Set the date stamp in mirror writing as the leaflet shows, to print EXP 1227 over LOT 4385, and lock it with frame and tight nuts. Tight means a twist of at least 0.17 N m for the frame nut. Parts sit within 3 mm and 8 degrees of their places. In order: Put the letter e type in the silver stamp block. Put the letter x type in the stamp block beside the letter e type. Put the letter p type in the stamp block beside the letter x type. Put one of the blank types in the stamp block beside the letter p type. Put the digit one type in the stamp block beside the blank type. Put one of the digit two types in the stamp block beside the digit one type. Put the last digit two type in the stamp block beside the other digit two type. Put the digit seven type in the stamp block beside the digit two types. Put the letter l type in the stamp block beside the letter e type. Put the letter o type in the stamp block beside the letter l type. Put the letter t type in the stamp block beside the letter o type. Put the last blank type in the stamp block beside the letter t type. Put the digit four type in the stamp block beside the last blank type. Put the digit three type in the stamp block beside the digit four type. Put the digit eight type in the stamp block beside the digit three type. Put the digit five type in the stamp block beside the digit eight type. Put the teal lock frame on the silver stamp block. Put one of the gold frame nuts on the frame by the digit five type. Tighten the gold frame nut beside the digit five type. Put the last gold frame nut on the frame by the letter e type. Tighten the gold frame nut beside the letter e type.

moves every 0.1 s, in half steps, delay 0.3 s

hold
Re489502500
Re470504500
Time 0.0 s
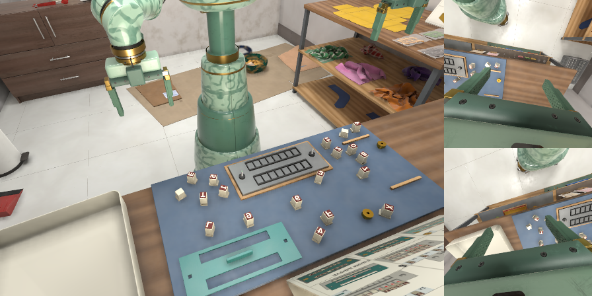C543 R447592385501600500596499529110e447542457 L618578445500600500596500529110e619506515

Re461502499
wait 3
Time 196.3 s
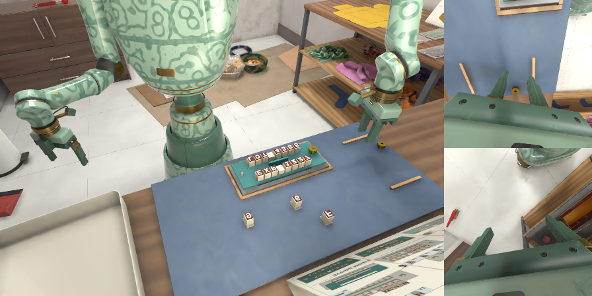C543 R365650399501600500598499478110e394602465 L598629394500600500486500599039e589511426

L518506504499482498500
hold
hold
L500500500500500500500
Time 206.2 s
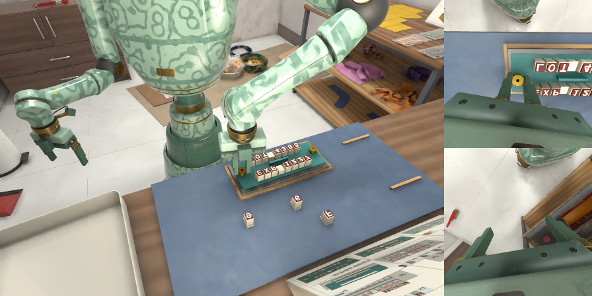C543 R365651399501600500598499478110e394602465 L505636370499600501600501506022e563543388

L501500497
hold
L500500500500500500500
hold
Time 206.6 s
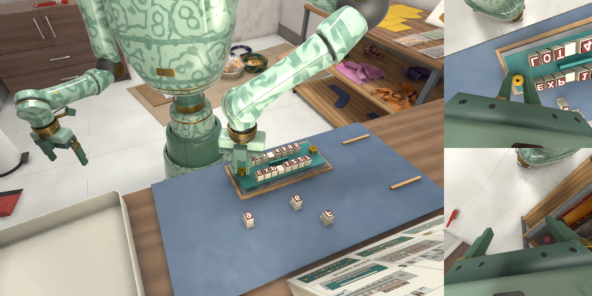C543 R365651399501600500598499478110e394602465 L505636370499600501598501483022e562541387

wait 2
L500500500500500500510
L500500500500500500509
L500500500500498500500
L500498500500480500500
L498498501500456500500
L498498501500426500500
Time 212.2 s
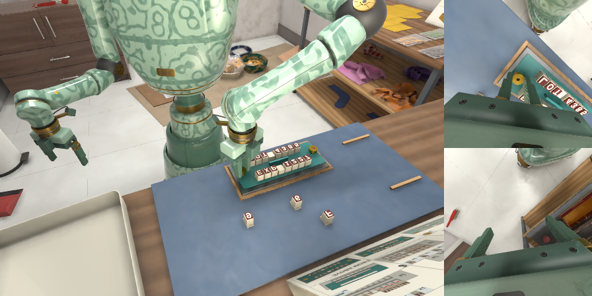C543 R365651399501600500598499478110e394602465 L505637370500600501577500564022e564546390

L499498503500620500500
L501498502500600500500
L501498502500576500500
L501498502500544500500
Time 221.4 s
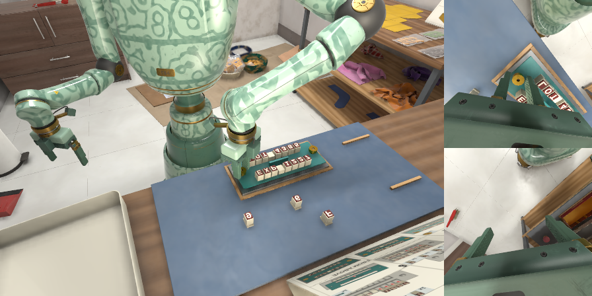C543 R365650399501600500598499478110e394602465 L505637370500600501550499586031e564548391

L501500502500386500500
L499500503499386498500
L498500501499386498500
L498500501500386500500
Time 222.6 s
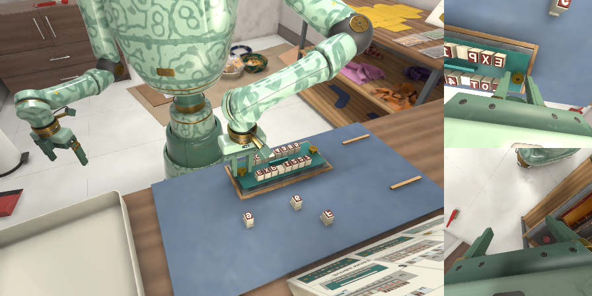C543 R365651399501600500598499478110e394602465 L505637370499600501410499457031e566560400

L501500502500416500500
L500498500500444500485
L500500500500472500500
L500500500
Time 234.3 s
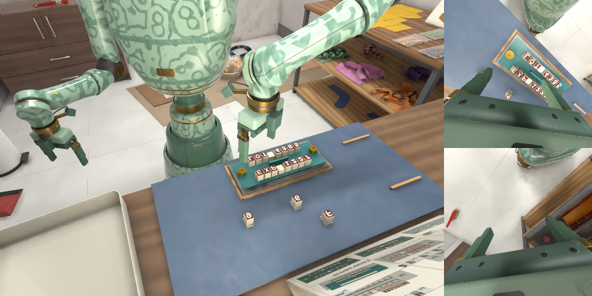C543 R365651399501600500598499478110e394602465 L517613371496600503567501574102e576535400

L549460506505500502500
L529482503
L513496500
hold
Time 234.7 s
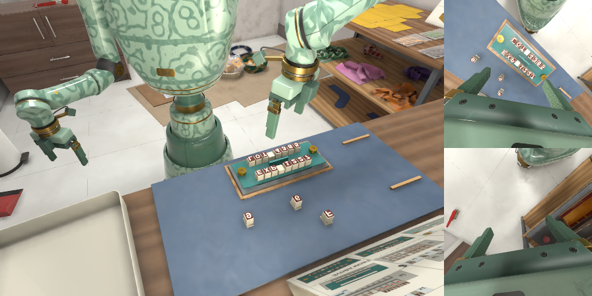C543 R365650399501600500598499478110e394602465 L531597373492600506567501574110e586527416

L501500502
L499500503501500502500
hold
hold
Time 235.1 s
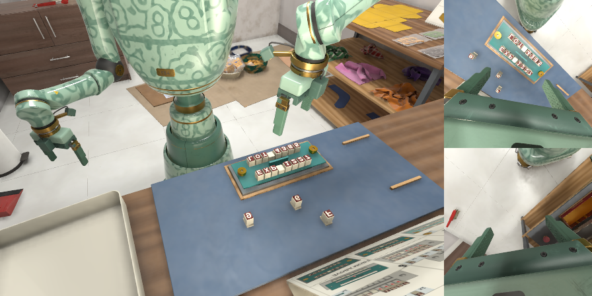C543 R365651399501600500598499478110e394602465 L534596373492599507567500575110e588527419

hold
hold
hold
hold
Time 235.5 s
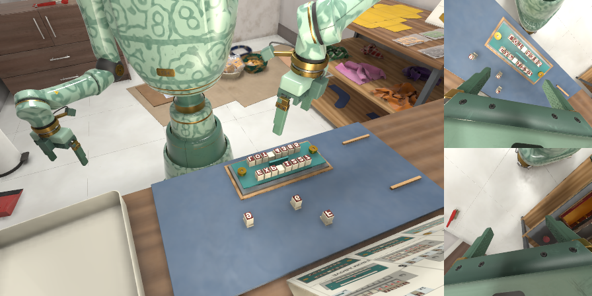C543 R365651399501600500598499478110e394602465 L534596374491599507567501575110e588527420

hold
hold
hold
hold
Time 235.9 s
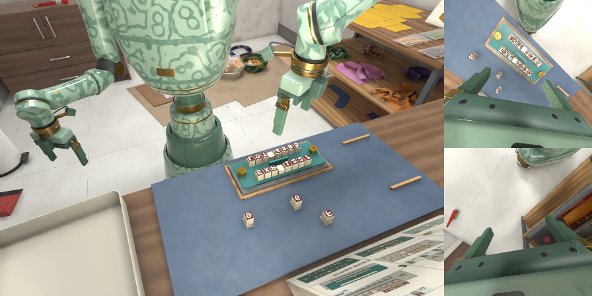C543 R365651399501600500598499478110e394602465 L534596374491599507567501575110e588527420

hold
hold
hold
hold
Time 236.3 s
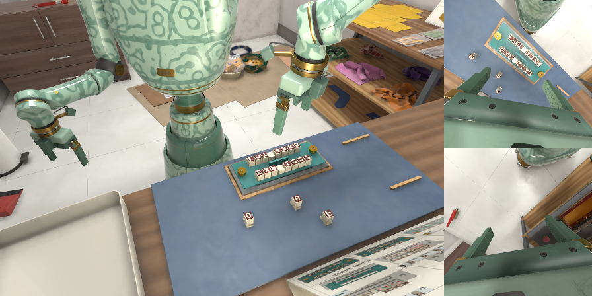C543 R365651399501600500598499478110e394602465 L534596374491599507567501575110e588527420

done
